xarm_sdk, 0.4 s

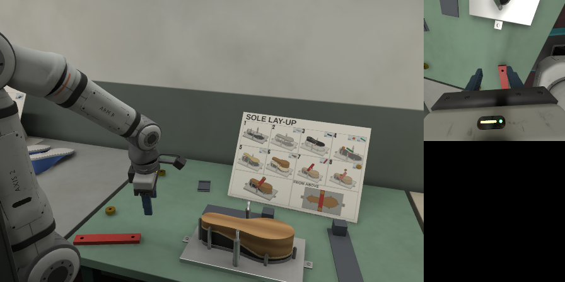R 323 -164 126, 21 0 -98, -98 2 -21, 54. Base. Camera -472 -333 631, 93 1 -38, 2 -100 2
arm.set_servo_cartesian([323.0, -164.5, 126.0, -167.9, 0.2, -90.9])
arm.set_gripper_position(421)
base.move(0.0, 0.0, 0.0)

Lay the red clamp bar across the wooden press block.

arm.set_servo_cartesian([320.3, -78.9, 94.0, -176.5, 21.0, -86.9])
base.move(-0.1, 0.0, 0.0)
